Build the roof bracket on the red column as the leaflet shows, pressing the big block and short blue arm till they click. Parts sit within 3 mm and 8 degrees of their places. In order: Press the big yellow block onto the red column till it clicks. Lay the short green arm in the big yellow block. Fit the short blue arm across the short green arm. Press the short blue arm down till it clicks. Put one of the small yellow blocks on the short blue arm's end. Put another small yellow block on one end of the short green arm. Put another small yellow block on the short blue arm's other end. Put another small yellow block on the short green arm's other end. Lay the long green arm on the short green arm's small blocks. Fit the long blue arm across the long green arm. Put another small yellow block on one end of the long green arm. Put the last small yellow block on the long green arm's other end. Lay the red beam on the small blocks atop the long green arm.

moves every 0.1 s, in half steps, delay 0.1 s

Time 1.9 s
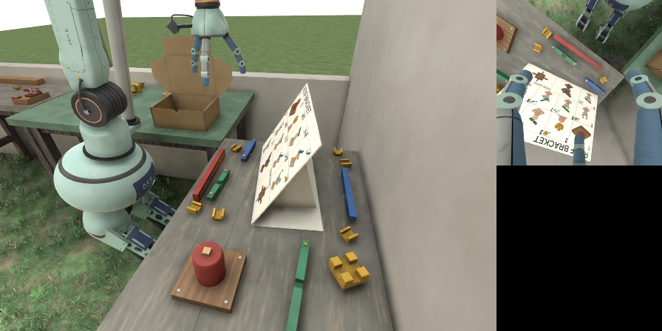C535 R474546425500600501516499599142t500418647i571541647m429541647e388478437

hold
B500499500
B501496499
B502493499
B503489498
B504485498
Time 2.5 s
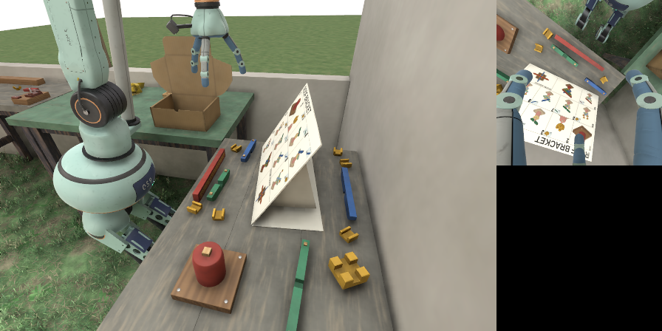C535 R474546423501600501516499599142t500418647i571541647m429541647e388478434

B504481497
B505478497
B506475496
B507473496
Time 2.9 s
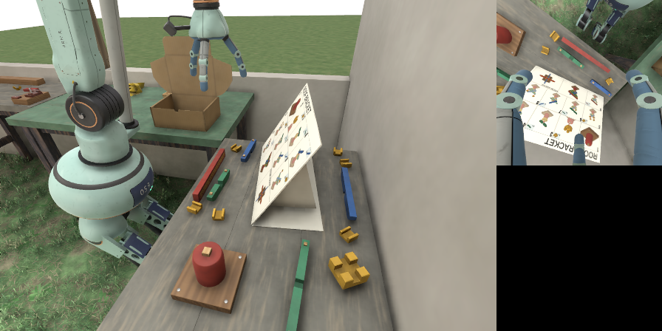C535 R475546413501600501517499598142t500418647i571541647m429541647e389478424

B507470496
B508468495
B508466495
B508464494
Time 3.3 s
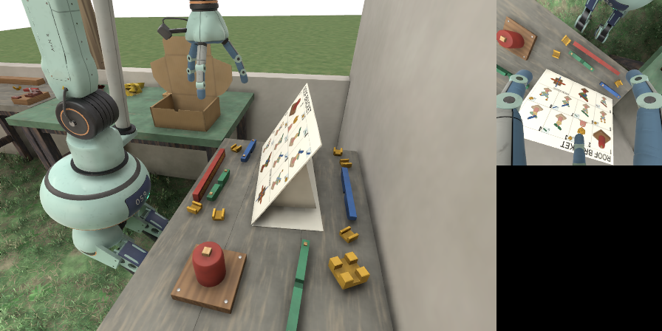C535 R475546398501600501519499598142t500418647i571541647m429541647e390478410

B509462494
B509461494
B509461494
B509461494
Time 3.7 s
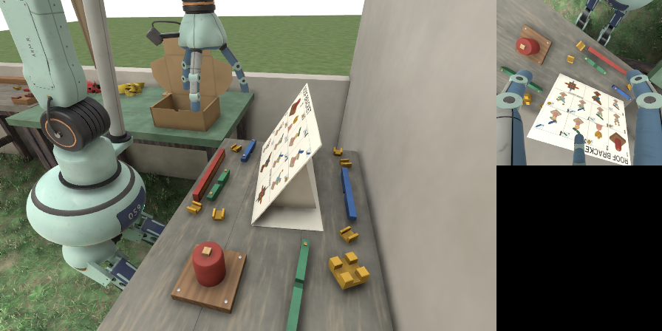C535 R476546380501600501520499598142t500418647i571541647m429541647e391478393

B510461494
B510462495
B509463495
B508464494
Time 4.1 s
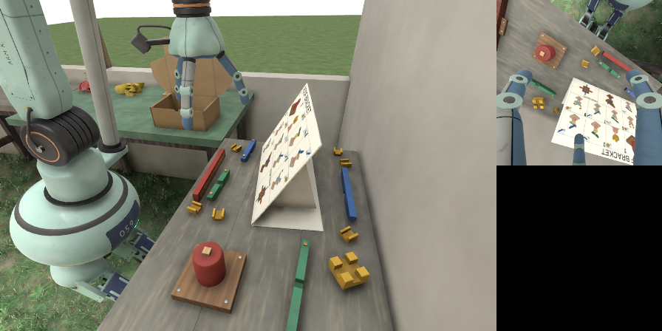C535 R476546361501600501522499598142t500418647i571541647m429541647e391478376

B508465494
B508467495
B508469496
B507472496
